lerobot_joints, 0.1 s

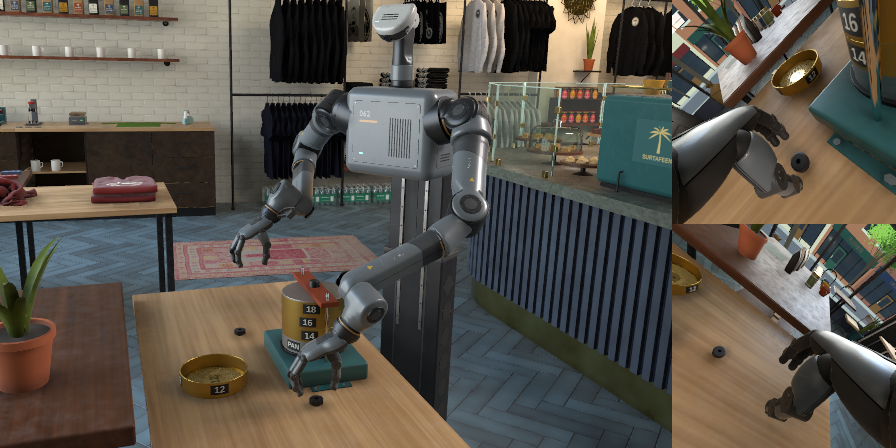R joints -42 54 -23 133 -17 -63 89, 310 -335 174, 1 1 -100, 81 -58 0, 58, tips 17 10 124, 27 84 125, 6 84 124, -16 84 121. L joints 35 28 -49 58 70 -36 -35, 622 147 52, 0 0 -100, -64 77 -1, 58, tips 17 -9 123, 27 -84 125, 6 -84 125, -16 -84 121. Torso joints 845. Base. Camera 1702 960 746, -79 -56 -23, -58 81 2
{"right_j1.pos": -41.7, "right_j2.pos": 53.7, "right_j3.pos": -23.0, "right_j4.pos": 133.0, "right_j5.pos": -17.5, "right_j6.pos": -62.7, "right_j7.pos": 89.1, "right_grip.pos": 60, "right_thumb_x.pos": 16.9, "right_thumb_y.pos": 9.7, "right_thumb_z.pos": 123.5, "right_index_x.pos": 26.9, "right_index_y.pos": 83.8, "right_index_z.pos": 124.7, "right_middle_x.pos": 5.6, "right_middle_y.pos": 84.3, "right_middle_z.pos": 124.5, "right_ring_x.pos": -15.9, "right_ring_y.pos": 84.4, "right_ring_z.pos": 121.5, "left_j1.pos": 35.1, "left_j2.pos": 27.6, "left_j3.pos": -49.3, "left_j4.pos": 58.2, "left_j5.pos": 70.1, "left_j6.pos": -36.1, "left_j7.pos": -35.5, "left_grip.pos": 60, "left_thumb_x.pos": 16.8, "left_thumb_y.pos": -9.4, "left_thumb_z.pos": 123.2, "left_index_x.pos": 26.9, "left_index_y.pos": -83.6, "left_index_z.pos": 124.6, "left_middle_x.pos": 5.6, "left_middle_y.pos": -83.8, "left_middle_z.pos": 124.5, "left_ring_x.pos": -15.9, "left_ring_y.pos": -83.8, "left_ring_z.pos": 121.2, "t1.pos": 845.3, "forward.pos": 0.0, "left.pos": 0.0, "turn_left.pos": 0.0}

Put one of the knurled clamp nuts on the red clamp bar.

{"right_j1.pos": -40.5, "right_j2.pos": 53.2, "right_j3.pos": -23.7, "right_j4.pos": 132.2, "right_j5.pos": -17.4, "right_j6.pos": -63.0, "right_j7.pos": 88.9, "right_grip.pos": 60, "right_thumb_x.pos": 16.9, "right_thumb_y.pos": 9.3, "right_thumb_z.pos": 123.5, "right_index_x.pos": 27.1, "right_index_y.pos": 84.0, "right_index_z.pos": 124.7, "right_middle_x.pos": 5.6, "right_middle_y.pos": 85.2, "right_middle_z.pos": 124.5, "right_ring_x.pos": -16.3, "right_ring_y.pos": 85.1, "right_ring_z.pos": 121.5, "left_j1.pos": 35.2, "left_j2.pos": 26.9, "left_j3.pos": -49.4, "left_j4.pos": 57.1, "left_j5.pos": 70.4, "left_j6.pos": -35.7, "left_j7.pos": -36.2, "left_grip.pos": 52, "left_thumb_x.pos": 16.8, "left_thumb_y.pos": -16.4, "left_thumb_z.pos": 123.2, "left_index_x.pos": 26.9, "left_index_y.pos": -78.6, "left_index_z.pos": 124.6, "left_middle_x.pos": 5.6, "left_middle_y.pos": -78.8, "left_middle_z.pos": 124.5, "left_ring_x.pos": -15.9, "left_ring_y.pos": -78.8, "left_ring_z.pos": 121.2, "t1.pos": 845.2, "forward.pos": -0.2, "left.pos": 0.0, "turn_left.pos": 0.0}
